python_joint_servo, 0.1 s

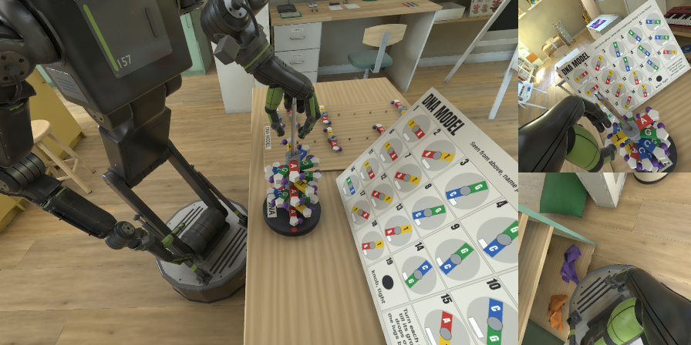R joints -34 18 -16 75 69 -20 39, 121 -145 545, 10 87 -48, 43 -47 -77, 96, tips 15 -12 123, 21 106 124, 4 106 125, -13 107 122, -28 104 102. L joints 104 17 -105 114 64 -90 126, 452 21 1025, 5 -10 -99, -90 -44 0, 26, tips 15 -27 123, 23 -68 125, 6 -68 125, -10 -41 58, -22 -39 53. Torso joints 462. Base. Camera 620 -331 1307, -41 57 -71, 85 52 -8
right.servo_j([-0.594, 0.311, -0.284, 1.307, 1.207, -0.344, 0.680])
right.gripper.move(0.096)
right.move_thumb(0.015, -0.012, 0.123)
right.move_index(0.021, 0.106, 0.124)
right.move_middle(0.004, 0.106, 0.125)
right.move_ring(-0.013, 0.107, 0.122)
right.move_little(-0.028, 0.104, 0.102)
left.servo_j([1.821, 0.298, -1.833, 1.986, 1.115, -1.578, 2.208])
left.gripper.move(0.026)
left.move_thumb(0.015, -0.027, 0.123)
left.move_index(0.023, -0.068, 0.125)
left.move_middle(0.006, -0.068, 0.125)
left.move_ring(-0.010, -0.041, 0.058)
left.move_little(-0.022, -0.039, 0.053)
torso.move(0.462)
base.move(0.000, 0.000, 0.000)

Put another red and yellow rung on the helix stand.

right.servo_j([-0.595, 0.311, -0.283, 1.309, 1.204, -0.344, 0.682])
left.servo_j([1.853, 0.405, -1.821, 2.085, 1.093, -1.505, 2.068])
left.gripper.move(0.028)
left.move_thumb(0.015, -0.025, 0.124)
left.move_middle(0.006, -0.069, 0.126)
left.move_ring(-0.010, -0.040, 0.062)
left.move_little(-0.021, -0.039, 0.055)
